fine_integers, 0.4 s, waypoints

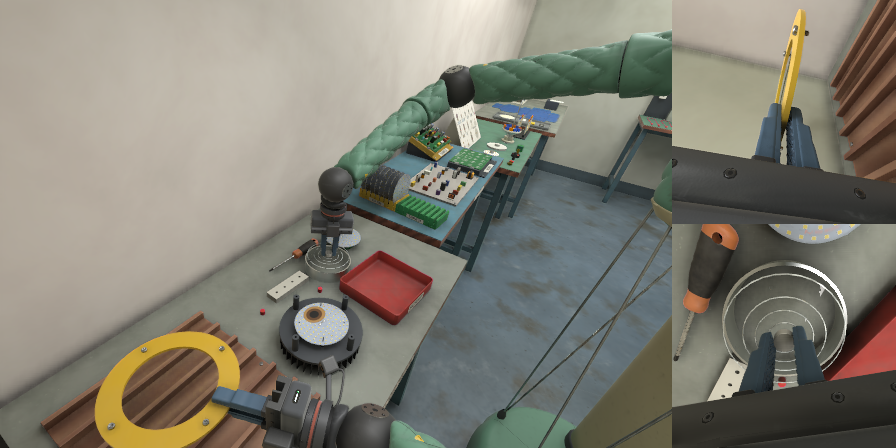R 830 -248 62, 0 0 -100, -99 -12 0, 19. L 963 272 174, 98 -19 -1, -1 0 -100, 7. Base. Camera 841 551 658, -2 -85 -53, -100 -3 9
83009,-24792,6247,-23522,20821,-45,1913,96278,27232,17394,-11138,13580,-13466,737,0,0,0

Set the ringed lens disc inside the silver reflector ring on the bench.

82996,-24802,5793,-23530,20827,-54,1442,96282,27225,17492,-11070,13505,-13504,0,4,0,-2
